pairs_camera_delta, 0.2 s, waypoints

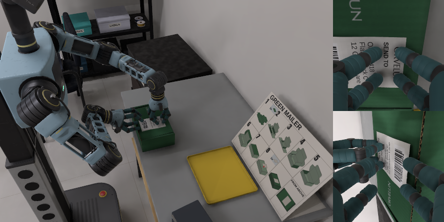R -130 47 1350, 87 14 47, -40 76 51, 31, tips 19 -23 131, 19 24 132, -19 22 131, -19 -22 131. L -33 38 1385, 3 74 67, 96 -22 19, 14, tips 19 15 131, 19 -15 131, -19 -15 131, -19 14 131. Base. Camera 1815, -2 -75 -66

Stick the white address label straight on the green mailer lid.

R: position x=-19 y=+4 z=-4 rotation rx=+0.0 ry=+0.0 rz=+0.1 grip=+5 thumb thumb_x=+0 thumb_y=-3 thumb_z=+0 index index_x=+0 index_y=+2 index_z=-1 middle middle_x=+0 middle_y=+3 middle_z=+0 ring ring_x=+0 ring_y=-3 ring_z=+0 | L: position x=+0 y=+5 z=+6 rotation rx=+0.0 ry=-0.5 rz=+0.6 grip=+3 thumb thumb_x=-1 thumb_y=+4 thumb_z=+2 index index_x=+0 index_y=+1 index_z=+0 middle middle_x=+0 middle_y=+0 middle_z=+0 ring ring_x=+0 ring_y=+6 ring_z=+2
